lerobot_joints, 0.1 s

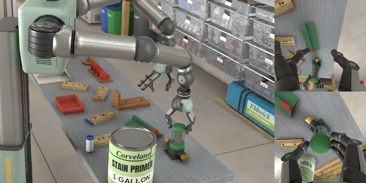R joints 86 -5 -116 50 -68 13 162, 611 10 1008, -1 0 -100, 97 -23 -1, 60, tips 0 -40 145, 23 38 146, 0 38 146, -23 38 146. L joints 105 39 -125 95 -65 13 -14, 536 268 1076, -7 -2 -100, 93 37 -7, 60, tips 0 40 145, 23 -103 129, 0 -38 147, -23 -103 129. Torso joints 935. Base. Camera 347 -1634 1901, 4 91 -41, 100 -1 6
{"right_j1.pos": 86.4, "right_j2.pos": -5.2, "right_j3.pos": -115.5, "right_j4.pos": 50.3, "right_j5.pos": -68.2, "right_j6.pos": 13.1, "right_j7.pos": 161.9, "right_grip.pos": 48, "right_thumb_x.pos": 0.0, "right_thumb_y.pos": -39.7, "right_thumb_z.pos": 145.1, "right_index_x.pos": 23.0, "right_index_y.pos": 38.1, "right_index_z.pos": 146.4, "right_middle_x.pos": 0.0, "right_middle_y.pos": 38.2, "right_middle_z.pos": 146.4, "right_ring_x.pos": -23.0, "right_ring_y.pos": 37.9, "right_ring_z.pos": 146.4, "left_j1.pos": 105.0, "left_j2.pos": 39.5, "left_j3.pos": -125.3, "left_j4.pos": 95.4, "left_j5.pos": -64.6, "left_j6.pos": 12.7, "left_j7.pos": -14.1, "left_grip.pos": 48, "left_thumb_x.pos": 0.0, "left_thumb_y.pos": 40.3, "left_thumb_z.pos": 145.2, "left_index_x.pos": 23.0, "left_index_y.pos": -102.5, "left_index_z.pos": 128.9, "left_middle_x.pos": 0.0, "left_middle_y.pos": -37.6, "left_middle_z.pos": 146.6, "left_ring_x.pos": -23.0, "left_ring_y.pos": -102.8, "left_ring_z.pos": 128.8, "t1.pos": 935.3, "forward.pos": 0.0, "left.pos": 0.0, "turn_left.pos": 0.0}

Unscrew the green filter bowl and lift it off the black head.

{"right_j1.pos": 86.0, "right_j2.pos": -5.2, "right_j3.pos": -115.5, "right_j4.pos": 50.4, "right_j5.pos": -67.8, "right_j6.pos": 12.6, "right_j7.pos": 161.9, "right_grip.pos": 32, "right_thumb_x.pos": 0.0, "right_thumb_y.pos": -33.4, "right_thumb_z.pos": 145.0, "right_index_x.pos": 23.0, "right_index_y.pos": 31.9, "right_index_z.pos": 146.4, "right_middle_x.pos": 0.0, "right_middle_y.pos": 32.1, "right_middle_z.pos": 146.4, "right_ring_x.pos": -23.0, "right_ring_y.pos": 32.7, "right_ring_z.pos": 146.4, "left_j1.pos": 105.0, "left_j2.pos": 39.5, "left_j3.pos": -125.3, "left_j4.pos": 95.4, "left_j5.pos": -64.6, "left_j6.pos": 12.7, "left_j7.pos": -14.2, "left_grip.pos": 48, "left_thumb_x.pos": 0.0, "left_thumb_y.pos": 40.3, "left_thumb_z.pos": 145.2, "left_index_x.pos": 23.0, "left_index_y.pos": -102.6, "left_index_z.pos": 128.8, "left_middle_x.pos": 0.0, "left_middle_y.pos": -37.7, "left_middle_z.pos": 146.7, "left_ring_x.pos": -23.0, "left_ring_y.pos": -102.6, "left_ring_z.pos": 128.6, "t1.pos": 935.3, "forward.pos": 0.1, "left.pos": 0.0, "turn_left.pos": 0.0}
